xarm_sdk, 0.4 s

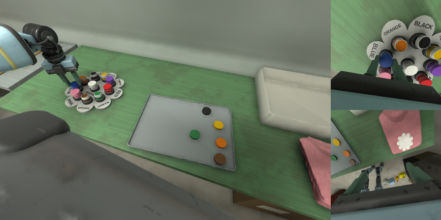R 394 -303 1083, 0 0 -100, 0 -100 0, 110. L 437 624 906, 0 0 -100, 63 -78 0, 36. Base. Head 25 52. Camera 178 32 1315, 56 26 -78, 42 -91 0
right.set_servo_cartesian([394.0, -302.9, 1083.5, -180.0, 0.0, 0.0])
right.set_gripper_position(850)
left.set_servo_cartesian([437.4, 623.7, 905.7, 180.0, -0.2, 39.1])
left.set_gripper_position(274)
base.move(0.0, 0.0, 0.0)
head.move(24.9, 51.7)

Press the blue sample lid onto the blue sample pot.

right.set_servo_cartesian([394.3, -302.8, 1083.1, -180.0, 0.0, 0.0])
left.set_servo_cartesian([437.4, 623.6, 901.0, 180.0, -0.1, 39.1])
left.set_gripper_position(390)
